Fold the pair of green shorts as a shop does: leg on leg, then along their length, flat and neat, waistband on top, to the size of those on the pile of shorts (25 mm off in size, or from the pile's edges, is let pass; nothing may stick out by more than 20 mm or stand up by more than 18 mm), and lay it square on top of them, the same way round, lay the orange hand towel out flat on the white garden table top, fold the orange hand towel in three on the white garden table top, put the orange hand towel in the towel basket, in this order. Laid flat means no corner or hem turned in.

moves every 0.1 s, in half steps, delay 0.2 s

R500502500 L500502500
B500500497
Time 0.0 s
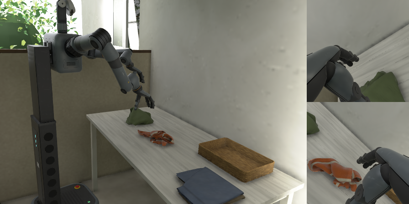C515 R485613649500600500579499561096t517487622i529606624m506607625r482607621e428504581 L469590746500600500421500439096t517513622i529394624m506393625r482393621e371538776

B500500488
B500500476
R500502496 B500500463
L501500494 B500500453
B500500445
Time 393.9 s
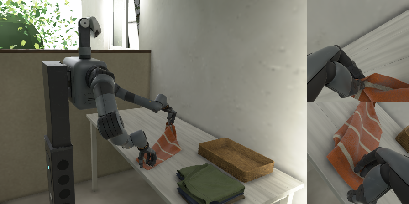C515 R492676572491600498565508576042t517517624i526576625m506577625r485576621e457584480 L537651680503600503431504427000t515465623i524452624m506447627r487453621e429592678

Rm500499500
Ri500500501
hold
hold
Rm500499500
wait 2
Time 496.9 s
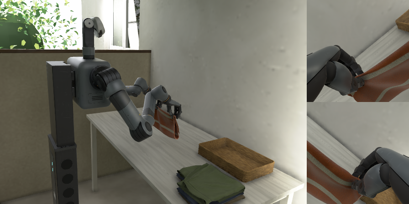C515 R536621631514599507583484553003t517539623i524558625m506559625r487551621e486609532 L510621676515599508412516455001t517460623i525441625m506442625r487449621e399595697

hold
hold
hold
hold
hold
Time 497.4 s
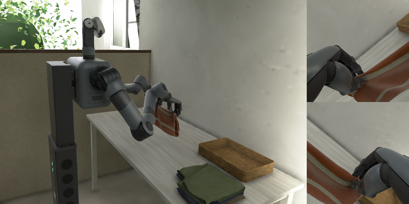C515 R536617631514599508583484554003t517539623i524558625m506559625r487551621e487608533 L510617677515599508412517455001t517460623i525441625m506442625r487449621e400594698

hold
hold
hold
hold
hold
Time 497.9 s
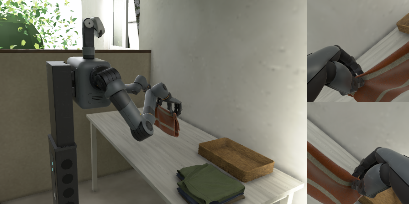C515 R536617631514599508583484554003t517539623i524558625m506559625r487551621e486608533 L510617676515599508412517455001t517460623i525441625m506442625r487449621e400594698

hold
hold
hold
hold
hold
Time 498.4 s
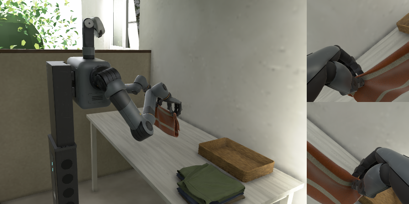C515 R536617631514599508583484554003t517539623i524558625m506559625r487551621e486608532 L510617676515599508412517455001t517460623i525441625m506442625r487449621e400594698

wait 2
B500500498
B500500491
B500500482
B500500472
B500500464
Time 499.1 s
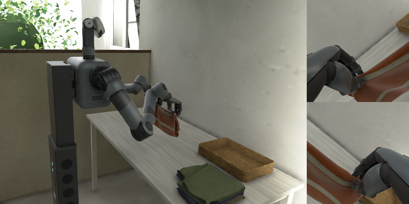C515 R536617630514599508583484553003t517539623i524558625m506559625r487551621e486608532 L511617676515599508412517456001t517460623i525441625m506442625r487449621e401594698

R502502496 L502502496 B500500456
B500500449
B500500443
B500500438
B500500432
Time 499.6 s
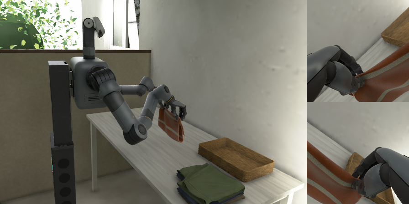C515 R541617609515599506590484540003t516539623i524558625m506559625r487551621e478608520 L523617658516599505406517469001t517460623i525441625m506442625r487449621e418594696

B500500427
L500500498 B500500423
R500500496500502500500 Lt505466481 B500500420
Ri498477490 B500500419
B500500418
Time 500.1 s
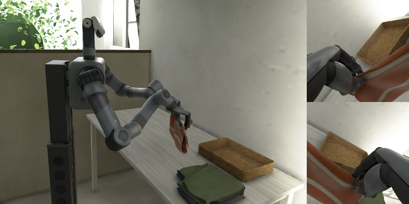C515 R543617572516599502597484516003t515539623i524558625m506559625r487551621e458608501 L538617624517599501402517495001t517459623i525441625m506442625r487449621e446594688

R498502500m500487495 L498502500 B500500418
Ri498477489m500486494 B500500420
Rr500499500 B500500422
B500500426
B500500430
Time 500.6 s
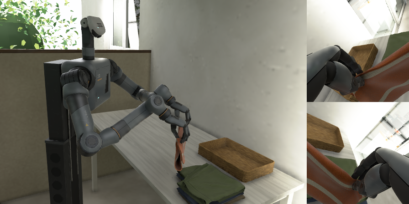C515 R533617527516599497597484484003t514538623i524556625m506559625r487551621e430608487 L544617579516599496405517525001t518459623i525441625m506442625r487449621e476594668

B500500434
R500500502 B500500440
B500500447
R500502502t509537481 B500500454
B500500462
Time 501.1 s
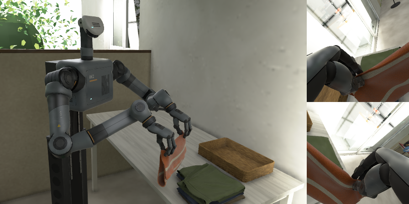C515 R513617494515599493590484459003t513538623i524556625m506559625r487551622e404608483 L538617541514599492415517549001t518459623i525441625m506443625r487449621e496594645

L500502504 B500500470
B500500478
R502502502 L502500504 B500500486
R502502504498498500500
B506500500
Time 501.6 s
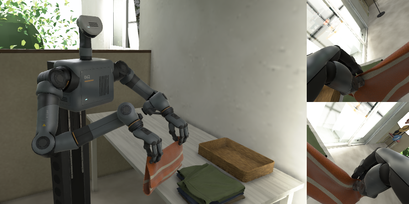C515 R500617480513599491583484447003t512538623i524556625m506559625r487551622e390608483 L530617523513599490422517561001t518459623i525441625m506443625r487449621e503595631

R500500500500500500500 L500502502 B517500501
B528500501
B538500500
B548500500
B555500500
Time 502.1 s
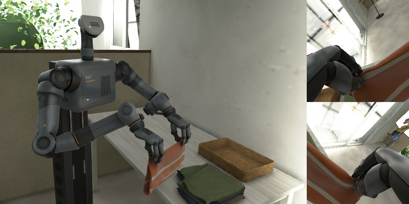C515 R504616476514599490583483447003t512538623i524556625m506559625r487551622e395608479 L534616519514599489423517561001t518459623i525441625m506443625r487449621e509594627

B560500500
B563500500
B563500500
B560500500
B557500500
